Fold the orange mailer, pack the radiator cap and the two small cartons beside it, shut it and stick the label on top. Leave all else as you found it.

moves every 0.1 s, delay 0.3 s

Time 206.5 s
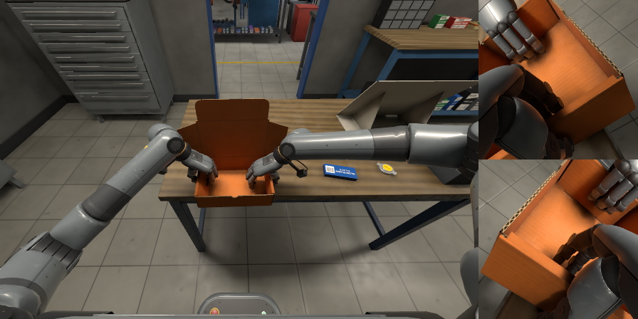C549 R522644346508600501400508502058t517511623i527590624m506581624r485576621e600550297 L466639347489599500401489495021t517471623i525435624m506433623r486433620e402603275 E500549

L497508502499500498500
Rt500495500i500498500m500507500r499512500 L497509501500500497500t503477492i499516495
L497509501500500498500
L497509502499500498500t503476491i499517494m500507497r500504499
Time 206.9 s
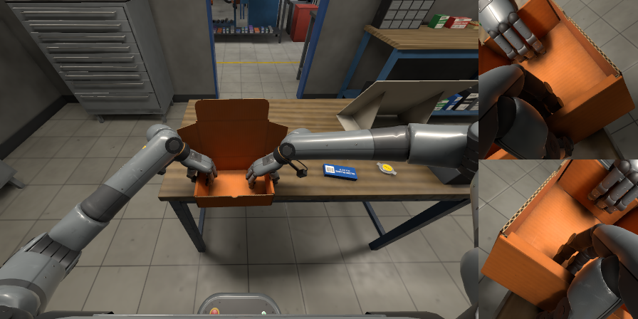C549 R522644347508600501400508502058t517511623i528590624m506581624r485576621e600550297 L466639347491600500401491495020t517470622i525435624m506433624r486433621e402603275 E500549

Ri500495501m500503501r500502499 L496510502499500498500
Rt500499500m500503501r500501500 L496510501499500498500t504475491i499518494m500508497
Ri499494502m500504501 L496510501499500498500
Ri499493502 L496510502499500498500t504475490i498520493
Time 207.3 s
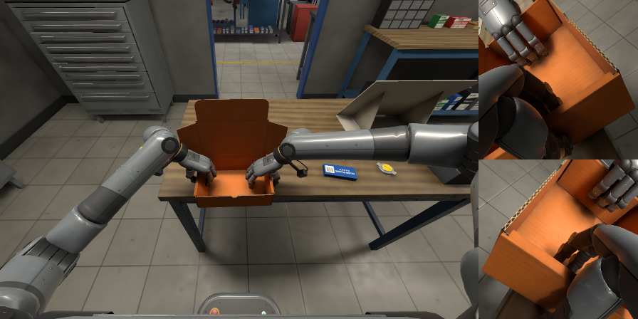C549 R522644347508600501400508502065t517507623i528592623m506585624r484587621e600550297 L465639347494600500400494495019t516469622i525435624m506433624r486433621e401604273 E500549

Rm500505501 L495510501499500498500
Ri499492501m500504501 L496510501499500497500t504475490i498521493m500509497r500505499
Ri499492501m500504501 L497510502499499497500
L497509501t504475490i498522492m500510497r500505499
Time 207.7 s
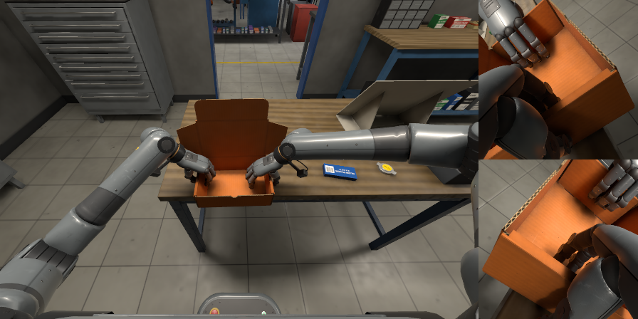C549 R522644347508600501400508502067t517506623i528591624m506587624r484589621e600550297 L465639347499600500400499495016t517467621i525435624m506434623r486434621e401604272 E500549

Ri499491501 L498509501499500499500t504475490m500509497r500505499
Lt504476489i498519491
Lt504475489i498521491m500507498
Ri499491500m500505500 Lt505474488m500508497r500503499
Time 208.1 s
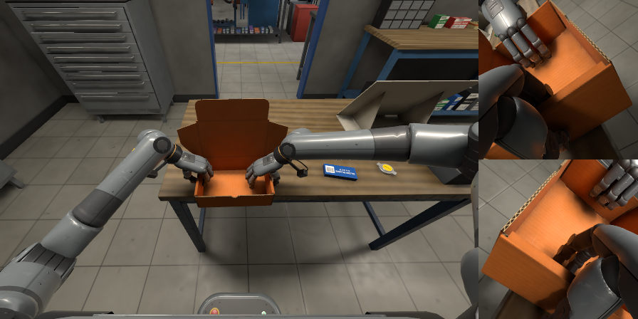C549 R523644347508600501400508502066t517506623i527590625m506587625r484589621e600550297 L464640347502600500400502494004t517460620i525441623m506439622r486437620e401605270 E500549

hold
L501508502
Ri499491500
Ri499490501m500504501
hold
